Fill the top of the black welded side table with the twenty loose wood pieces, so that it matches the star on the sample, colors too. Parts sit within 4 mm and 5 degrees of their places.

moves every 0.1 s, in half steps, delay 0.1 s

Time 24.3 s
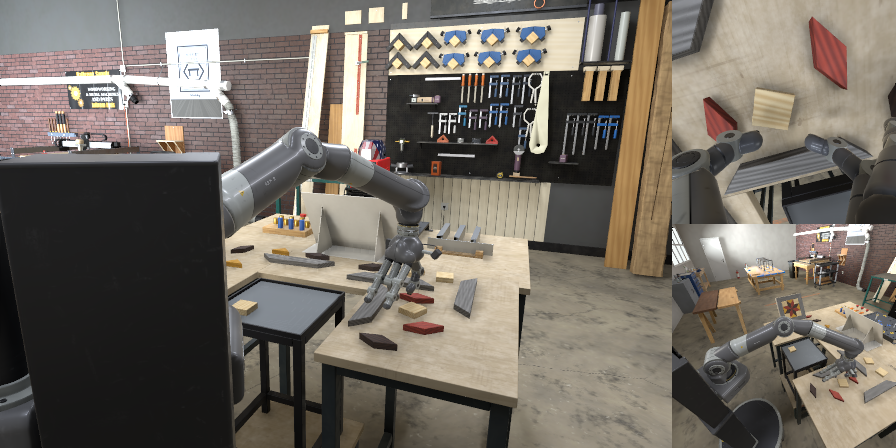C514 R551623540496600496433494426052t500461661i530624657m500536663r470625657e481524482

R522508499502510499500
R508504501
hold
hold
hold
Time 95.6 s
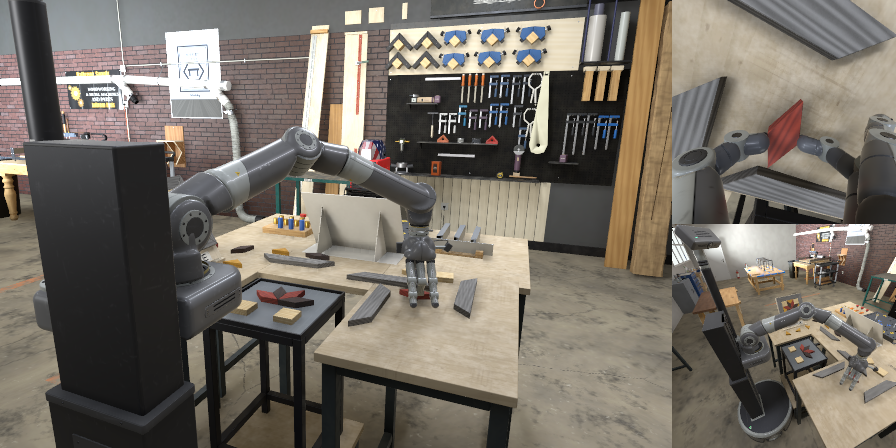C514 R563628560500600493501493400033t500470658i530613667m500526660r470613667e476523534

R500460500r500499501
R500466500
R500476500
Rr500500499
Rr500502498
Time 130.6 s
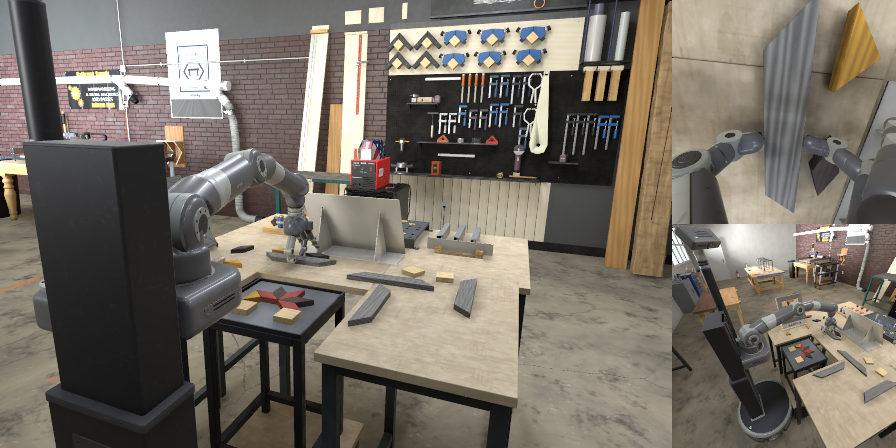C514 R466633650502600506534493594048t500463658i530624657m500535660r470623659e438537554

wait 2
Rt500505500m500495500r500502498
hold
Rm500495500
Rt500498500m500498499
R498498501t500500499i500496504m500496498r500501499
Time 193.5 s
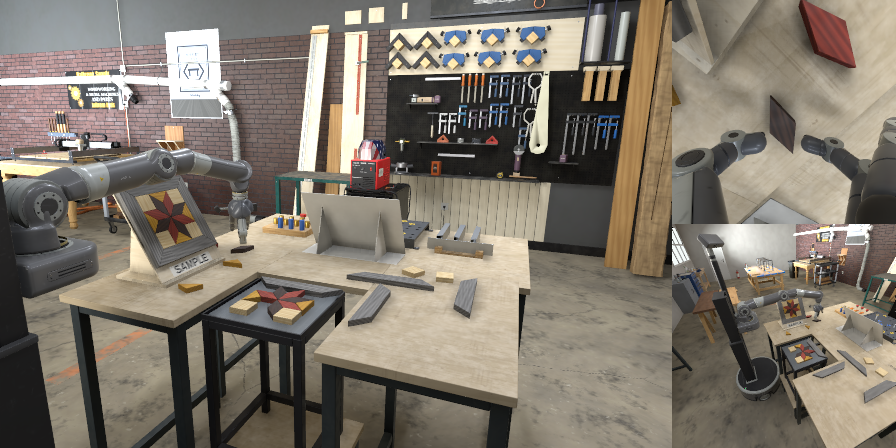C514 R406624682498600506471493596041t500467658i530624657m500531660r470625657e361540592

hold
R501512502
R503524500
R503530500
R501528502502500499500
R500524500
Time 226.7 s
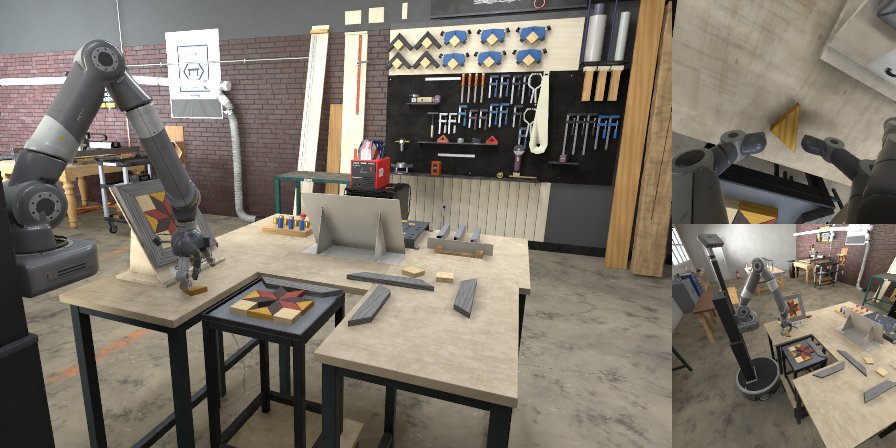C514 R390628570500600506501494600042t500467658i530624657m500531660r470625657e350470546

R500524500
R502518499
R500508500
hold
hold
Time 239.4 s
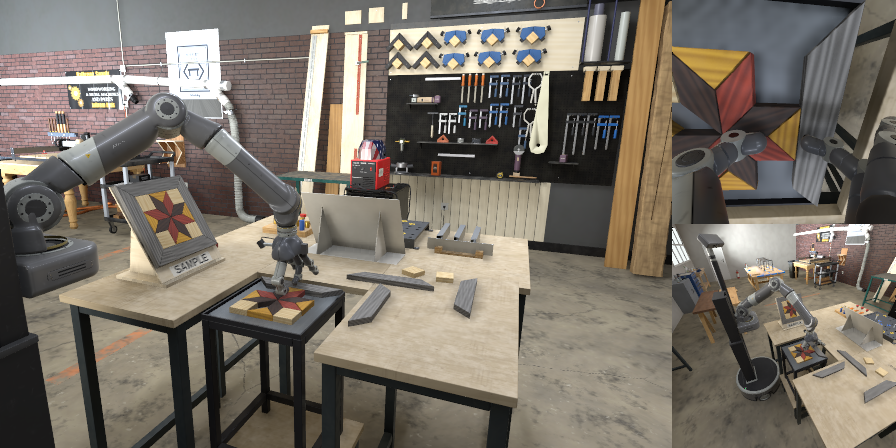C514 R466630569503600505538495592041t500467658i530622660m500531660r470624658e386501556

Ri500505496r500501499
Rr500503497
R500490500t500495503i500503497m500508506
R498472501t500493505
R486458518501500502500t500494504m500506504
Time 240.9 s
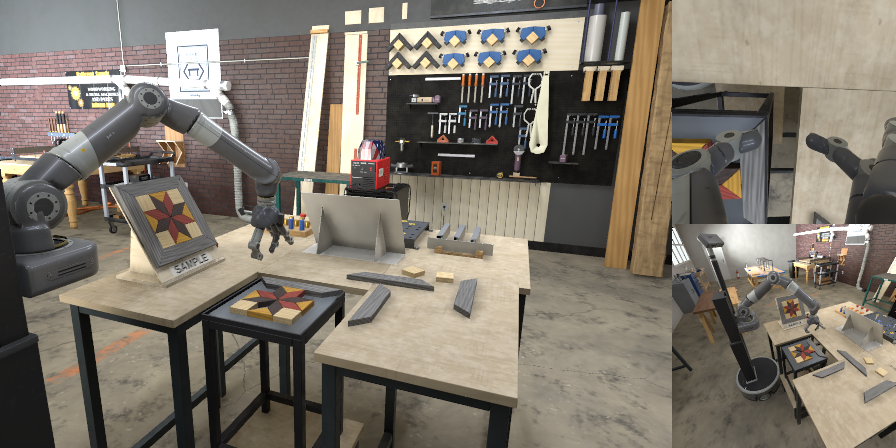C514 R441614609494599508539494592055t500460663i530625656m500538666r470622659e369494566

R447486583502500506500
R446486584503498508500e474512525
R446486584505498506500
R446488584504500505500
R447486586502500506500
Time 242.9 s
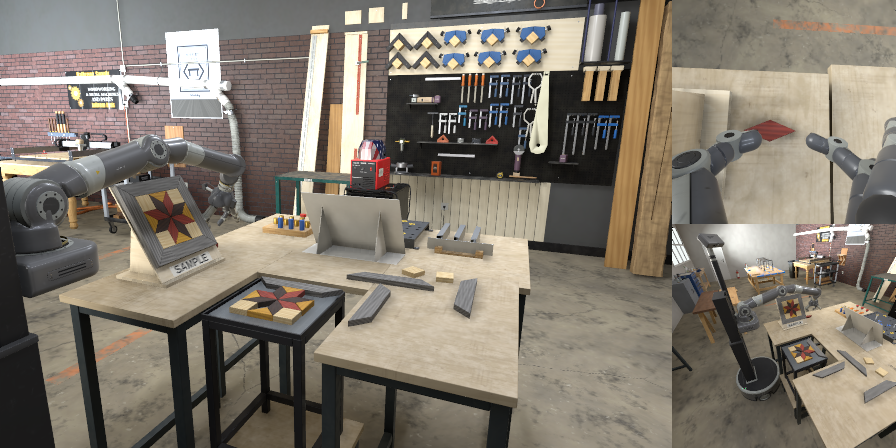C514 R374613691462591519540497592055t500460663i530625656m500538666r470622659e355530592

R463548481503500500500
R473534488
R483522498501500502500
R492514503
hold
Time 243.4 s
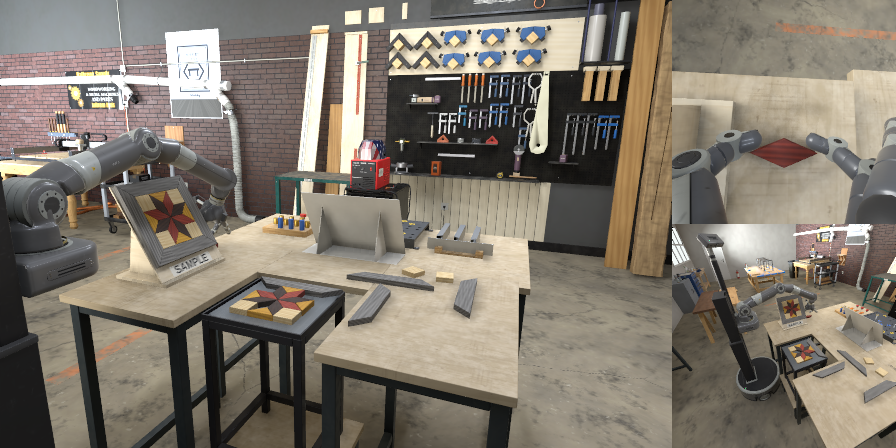C514 R366624688461590520540497592055t500460663i530625656m500538666r470622659e349525593

hold
hold
hold
hold
R500512500
R500524503500498500500
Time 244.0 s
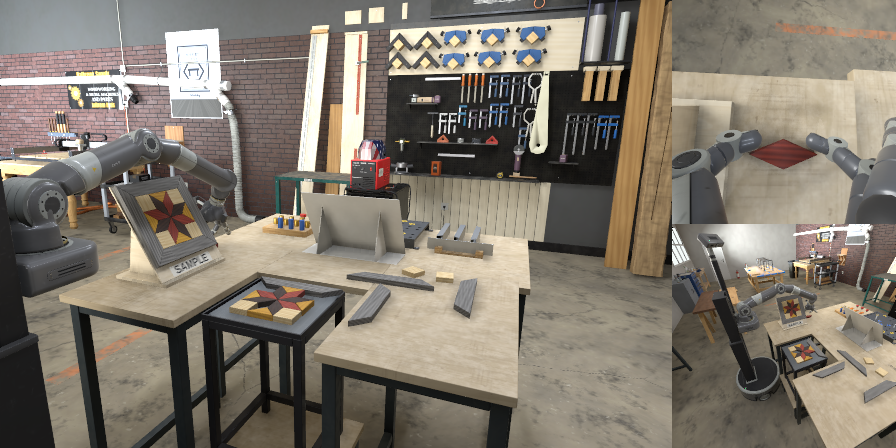C514 R366624688461590520540497592055t500460663i530625656m500538666r470622659e349525593

R500530503
R500530503
R498524501500500500500
R500520500
hold
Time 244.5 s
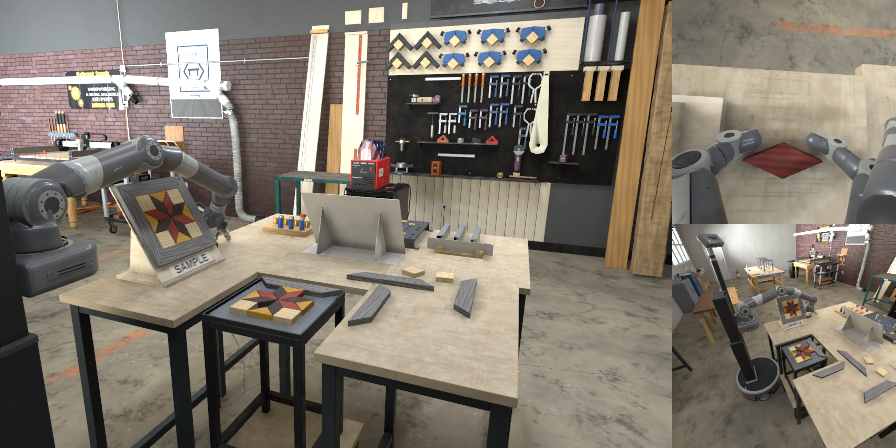C514 R365632689461590519539497592055t500460663i530625656m500538666r470622659e350531594

R500502500
hold
hold
R513498497
R529496495
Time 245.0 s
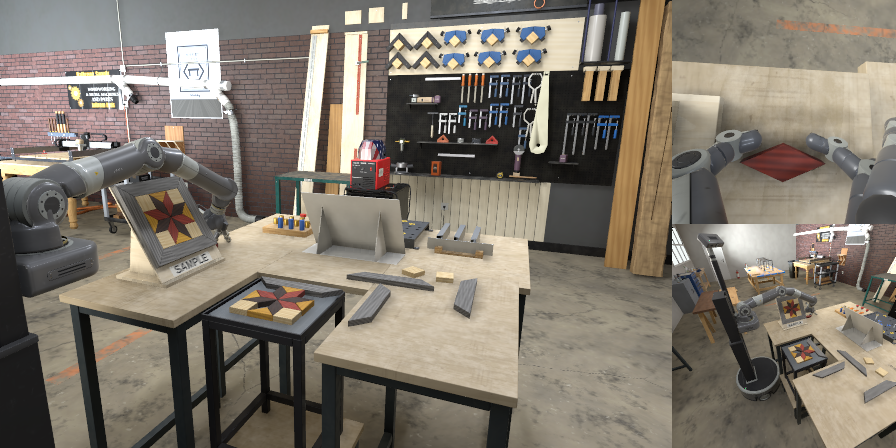C514 R366633689461590520539497592055t500460663i530625656m500538666r470622659e351532595

R538498494
R540502492
R540500492
R540498492
R541500491500502500500
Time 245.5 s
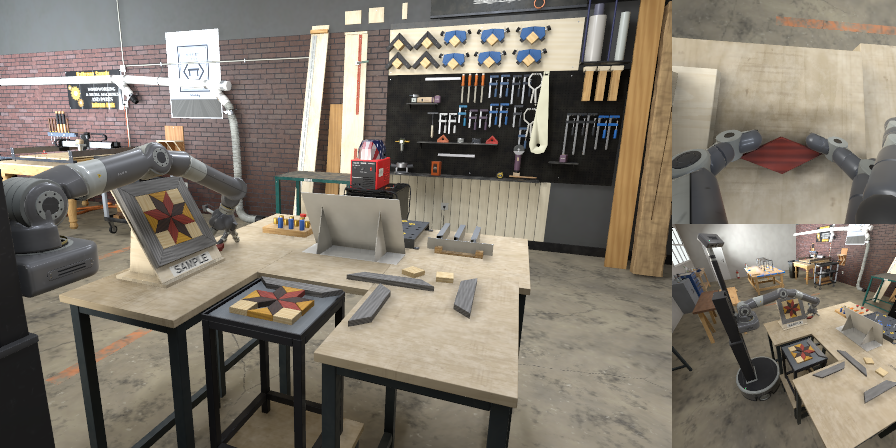C514 R376632687461590520539497592055t500460663i530625656m500538666r470622659e356536593

R540502492
R541500494
R540500492
R535500493
R528500494
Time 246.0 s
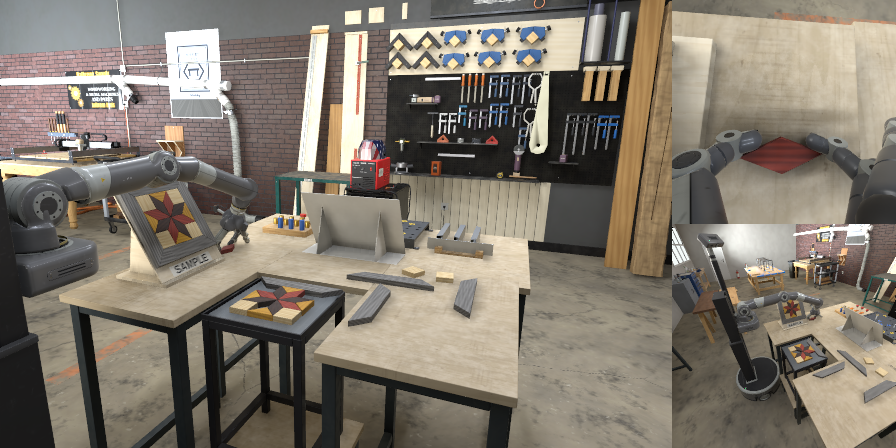C514 R388633685461590520539497592055t500460663i530625656m500538666r470622659e363542591

R516500498
R504500499
hold
hold
R497490502
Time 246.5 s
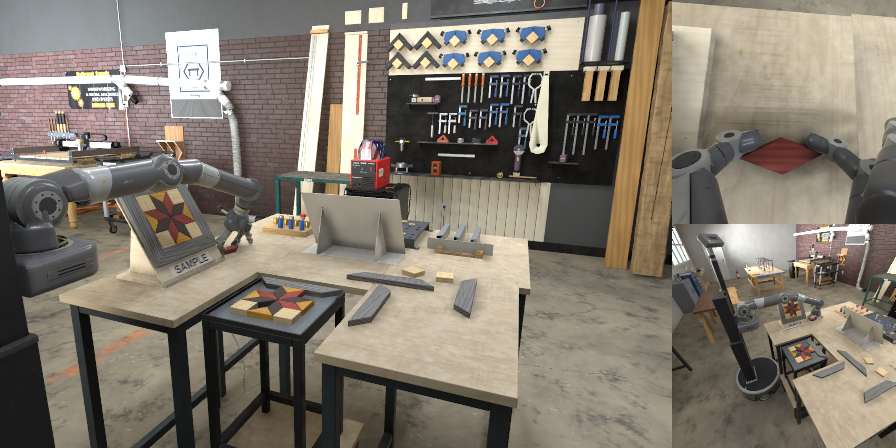C514 R390633684461590520539497592055t500460663i530625656m500538666r470622659e366545590

R494478502
R496472501
R502470499
R506478498
R504484499
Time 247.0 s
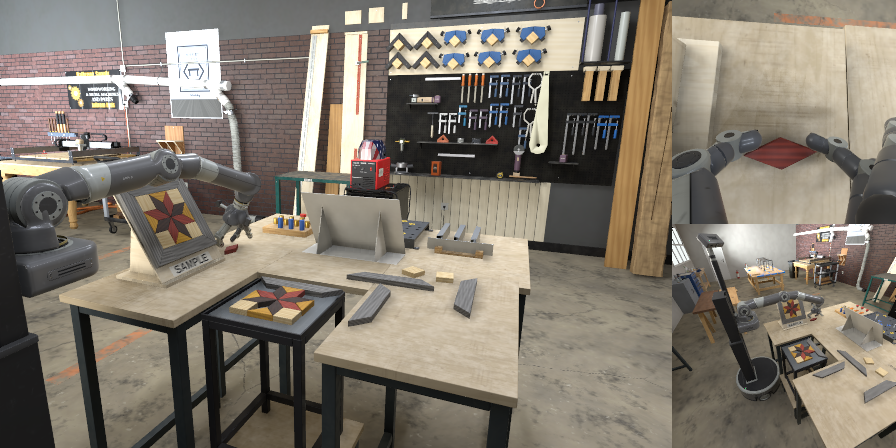C514 R390627684461590520540497592055t500460663i530625656m500538666r470622659e365540590

hold
hold
hold
R497486502496508498500t500506495m500495494r500503498
R491472504490516497500
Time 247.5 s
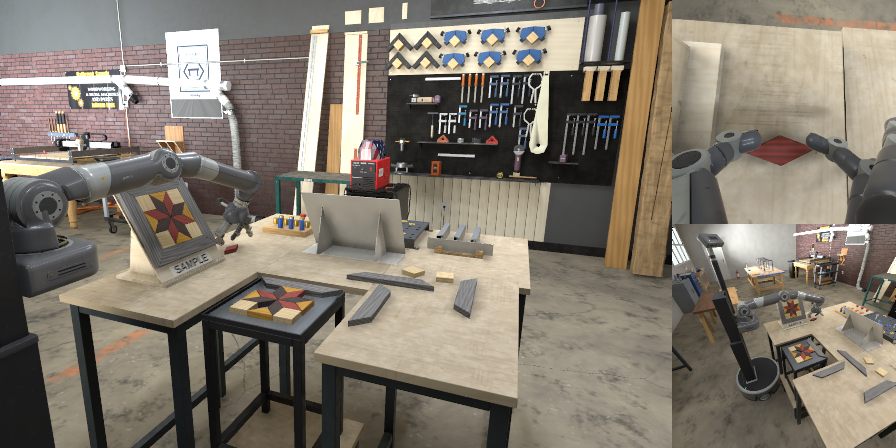C514 R390625684461590520540497591055t500460662i530625656m500538666r470622659e365540590

R478478511484530492500t500505496m500496496
R475494517475544487500t500501498m500498499
R475500517473552485500
R483502511477556483500t500500501
R498500501478556481500t500499502i500498502m500495498r500499501
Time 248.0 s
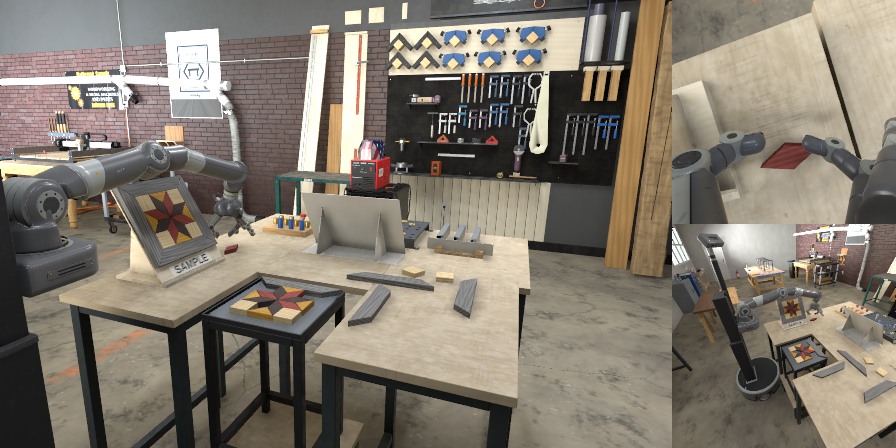C514 R385622688477596513572508569044t500465657i530625656m500532660r470624657e355535594

R510502493480556480500t500500501i500500501m500499500r500501500
R523504485484554479500i500499501m500496499r500499501
R534502479487552480500t500504498i500496504m500493498r500494505e463502508
R534500479491544482500t500499500i500500499m500499500r500499500e473504508
R525504483493534485500t500501500i500502498m500504501r500505496
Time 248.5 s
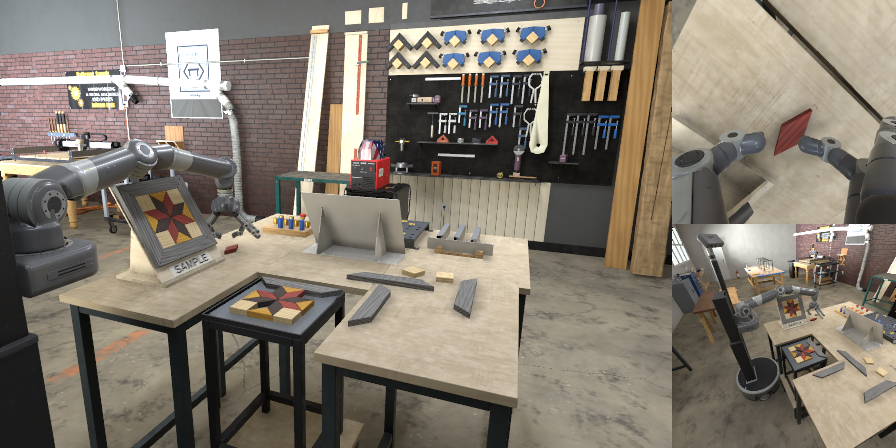C514 R391622684500600504598499522037t500466658i530622660m500526659r470619662e344535597

R517506489497522490500r500505496
R508510494498510494500r500505496
R505508496499504498500r500504496
Rr500503497
R502500499500500500500r500503497
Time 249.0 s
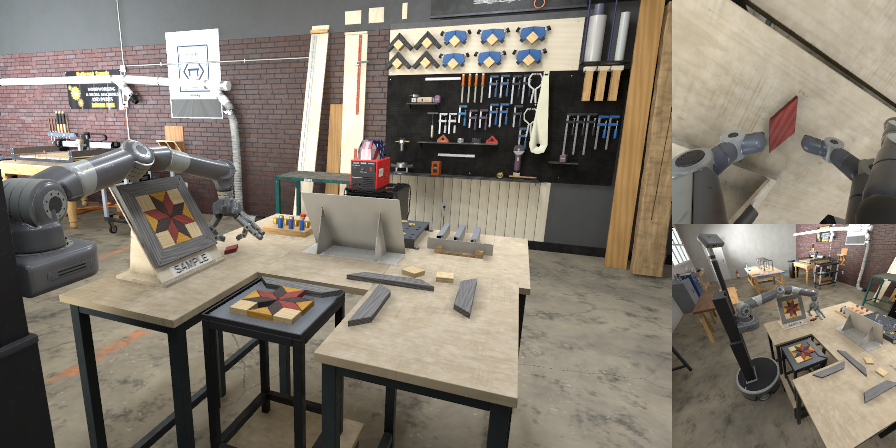C514 R395624682506600501600493507042t500466658i530625657m500531660r470622659e341535598

Rr500504496
hold
hold
R500510500
R498524501
R500530500
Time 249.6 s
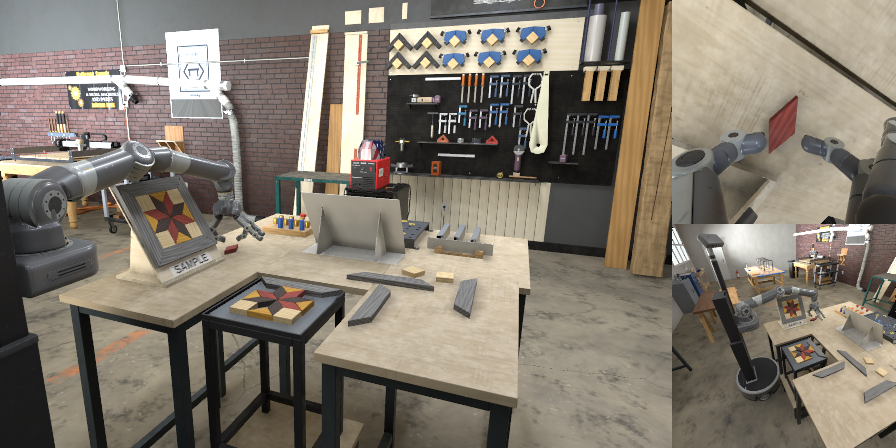C514 R395626682507600501600493507042t500467658i530625657m500531660r470622659e341536598

R500530500
R499524498
R500518500
hold
hold
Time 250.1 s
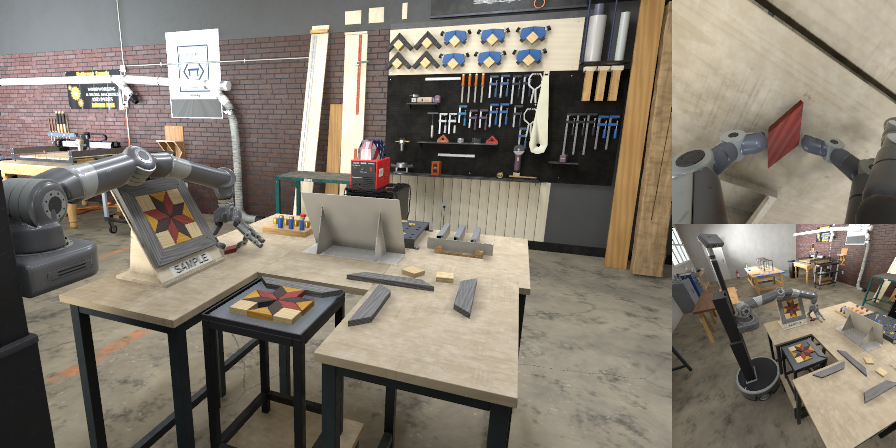C514 R395632682507600500600493507042t500467658i530625657m500531660r470622659e342540598

hold
hold
R500502500499500498500t500505500m500496500r500503497
R499502498t500506500m500495500
hold
Rt500499500m500500501
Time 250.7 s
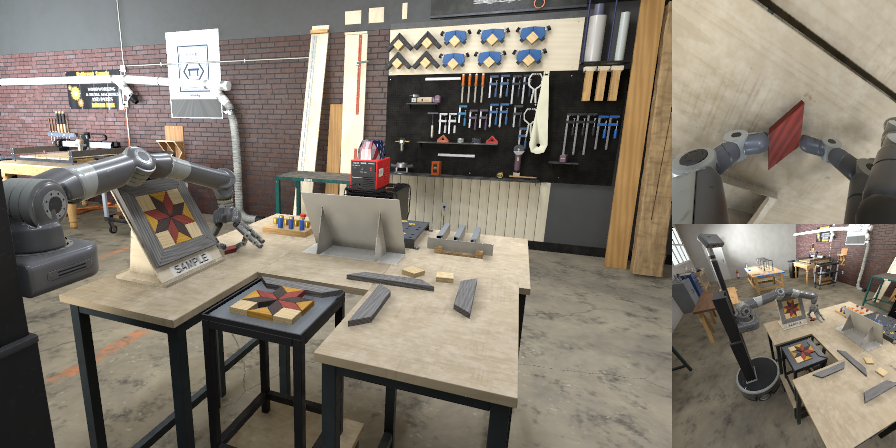C514 R395633682507600500599493507035t500470658i530625657m500528660r470621660e342540598

R502498499t500500499i500497502m500497499r500502498
Ri500494505r500499501
R500496500t500502499i500493506r500498502
R500494500i500494505m500497499r500498502
R500490500i500492506
R500486500r500498501
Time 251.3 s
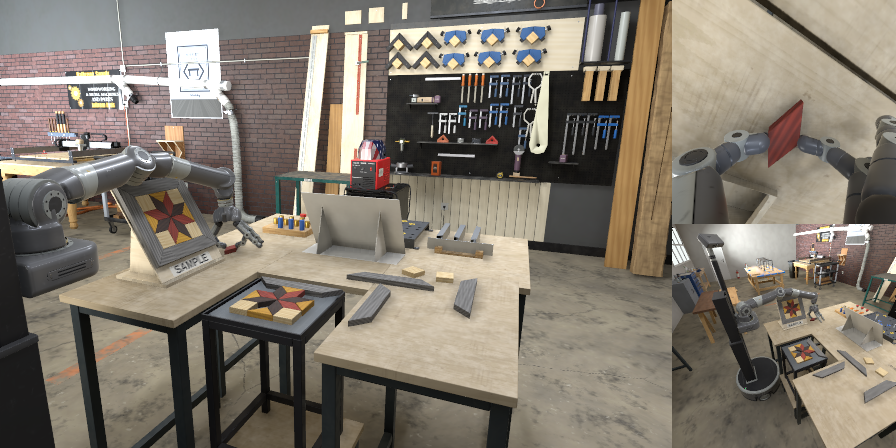C514 R395632682507600500599493507033t500471658i530618663m500527660r470619662e341540598

R500476500i500495503
R500466500t500502499
R500460500r500503498
R499460498
R500466500
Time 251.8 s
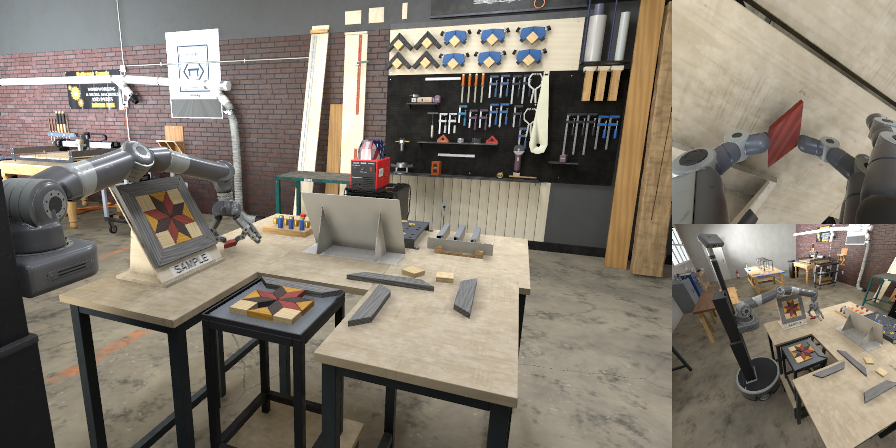C514 R395624682507600500599493507033t500471658i530610668m500526660r470612667e341536598

R500476500
R502490499
hold
R500500500
hold
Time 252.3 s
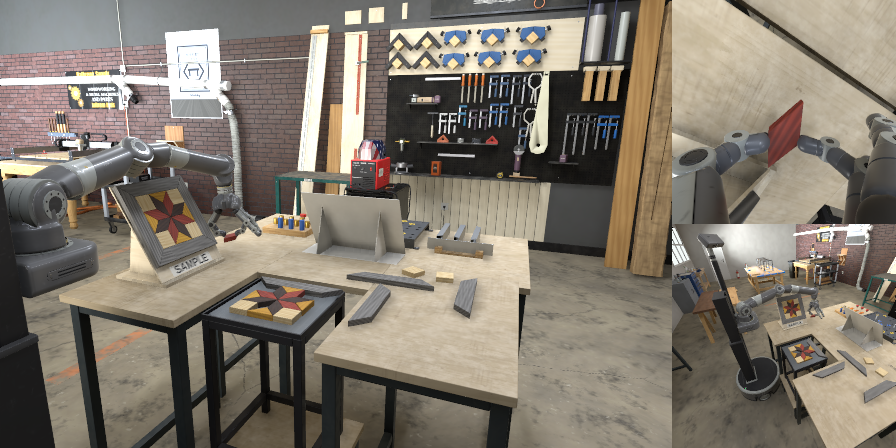C514 R395619681507600500599493507033t500471658i530610667m500527660r470616664e341533597

R502498499
R510488490500504500500i500501500r500501499
R522478476500510500500
R536464458501516502500i500502499
R548460441501520502500t500501500r500503497
R551464426500520503500i500502499e493442480
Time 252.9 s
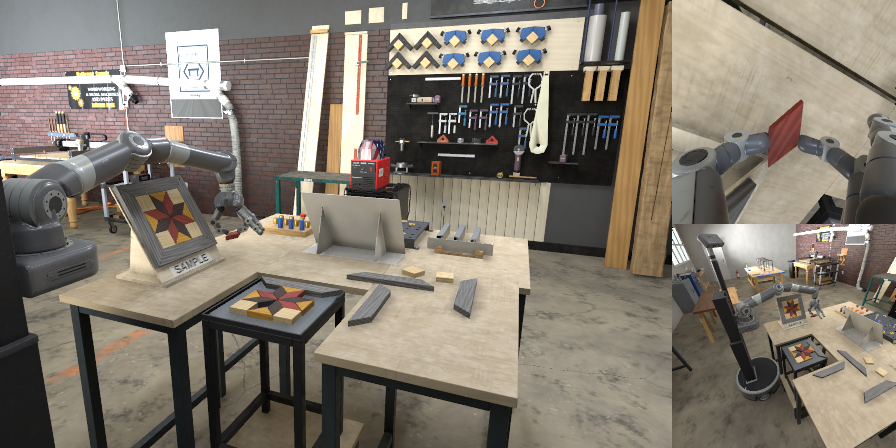C514 R400615676507600500600493500033t500471658i530612667m500527660r470614666e340527596

R548474415498518501500i500502499e491444482
R543482412498514501500i500501499r500506496e490444477
R541490408498512501500i500503498m500498500e493450478
R540496407498510501500i500502498
R535500408498508501500t500502499r500501499
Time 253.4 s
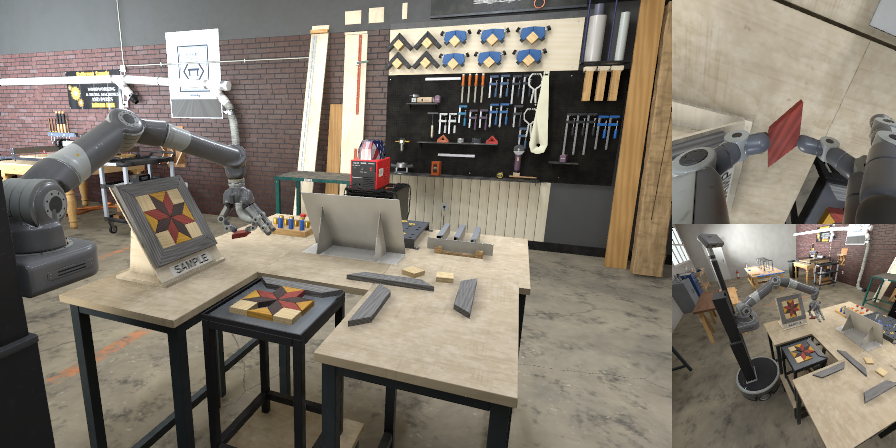C514 R413608653505600500599495484033t500471658i530615665m500526660r470617664e339510590

R534502406499508498500i500502498r500498501
R533504405499508498500
R530506404498506501500
R532510403498504501500
R533512405498506501500
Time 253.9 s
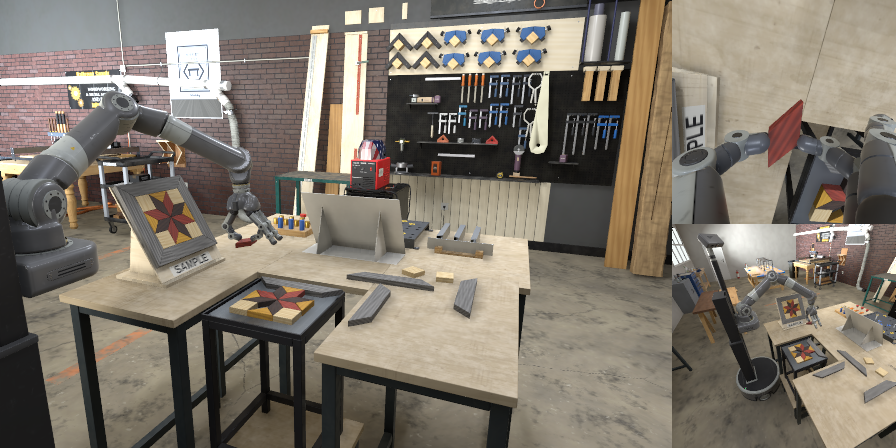C514 R422609626505600499597495477032t500471658i530614666m500526660r470616664e340499583

R530510404497506500500
R530510404499506498500e517482479
R528510405500506500500e523484480
R530510404e529484478
R530510404498504501500
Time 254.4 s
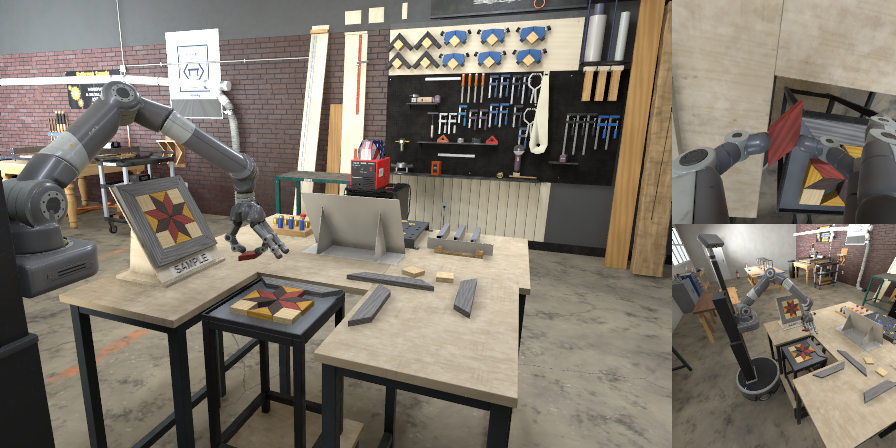C514 R431612599505600499596495472032t500471658i530615665m500526660r470616664e346493577

R530512404498506501500
R530512404500506500500
R530510404499506498500
R530510404
R528512405500504500500
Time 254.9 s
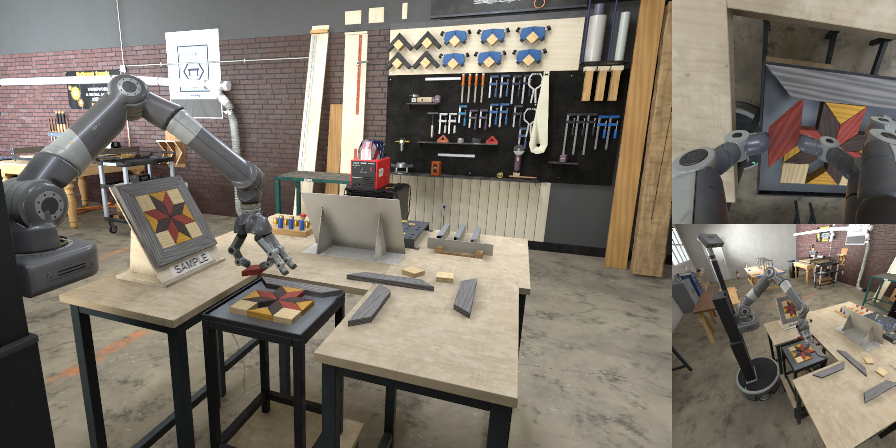C514 R440616572504600498594495467032t500471658i530615665m500526660r470616664e356489569

R530512407500506500500
R529512410500506500500
R527516417500504500500
R519524435498504501500
R513532457
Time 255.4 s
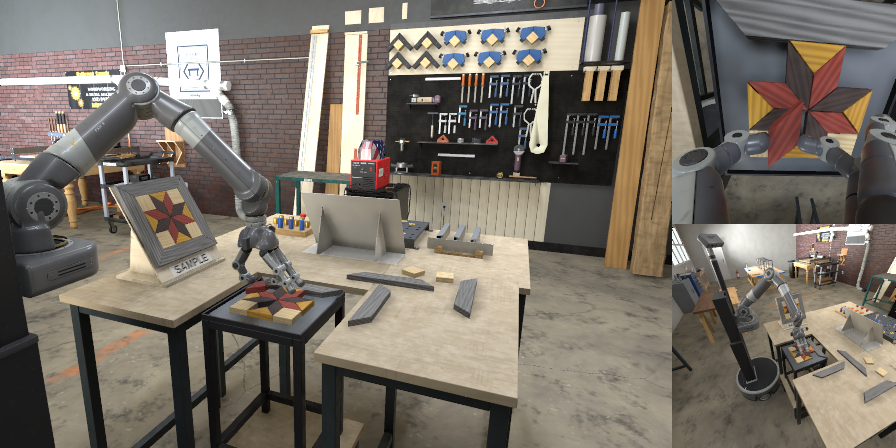C514 R448620547504600499593496463032t500471658i530615665m500526660r470616664e369489560

R507530480499502498500
R502520493e508514507
R500510500e500508507
Re500502503
hold
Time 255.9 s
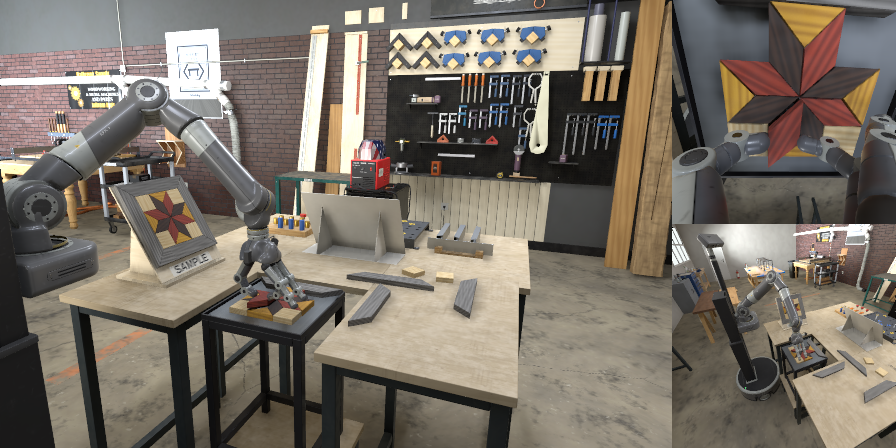C514 R450626541504600498592496462032t500471658i530615665m500526660r470616664e374493560

hold
hold
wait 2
R497500500500498497500
R496504501
R496508501500498497500
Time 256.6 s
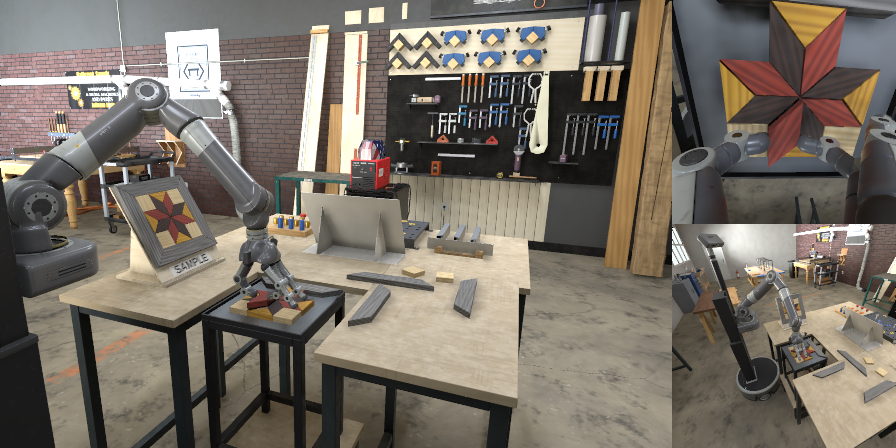C514 R449626541505600498592494462032t500471658i530615665m500526660r470616664e374492560

R498510501
R500510500
R500512500
R500510500500502500500
R502508499
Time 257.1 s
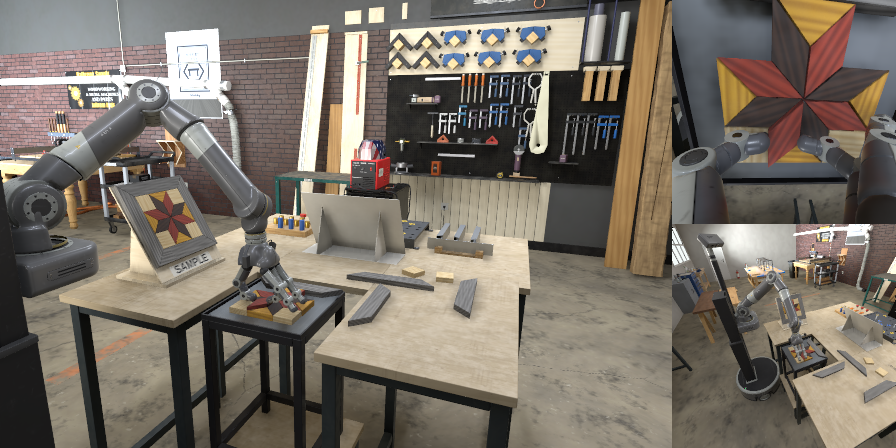C514 R449630541506600498593494463032t500471658i530615665m500526660r470616664e374493560

hold
hold
hold
R500500500t500501500i500504497m500498499
Ri500501499m500499500
Rt500499500i500499500m500501500
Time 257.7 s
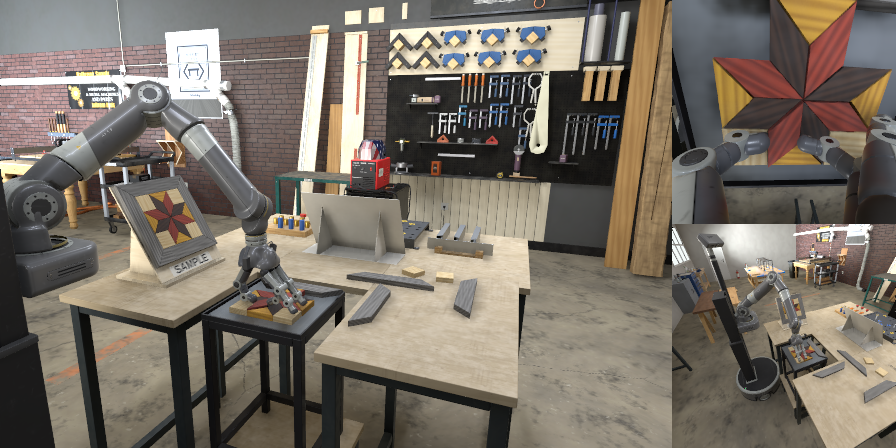C514 R449630541506600498592494462033t500471658i530616665m500526660r470616664e375494560

Rt500498500i500499501m500503500
Rt500496500m500504500
Rt500497500i500505496r500504497
Ri500506495r500506495
Rr500507495
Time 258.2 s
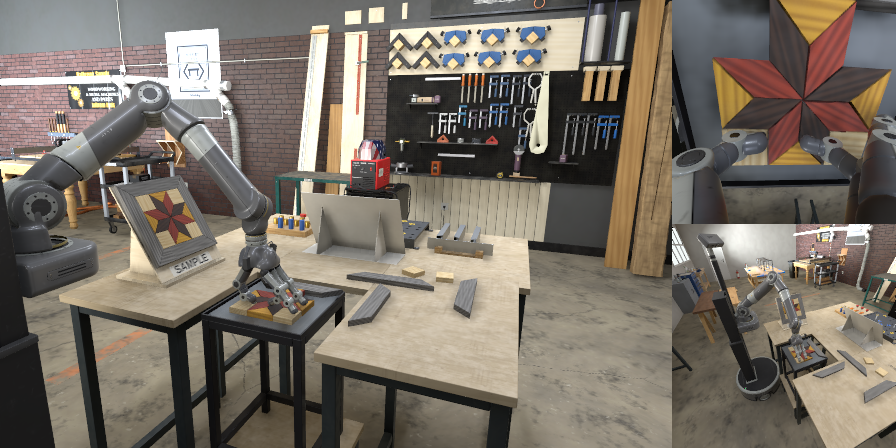C514 R449630541506600498592494462039t500468658i530616664m500530661r470618663e375494560

Rr500505496
Ri500505496r500503498
Ri500504496
Rr500502498
Ri500502498
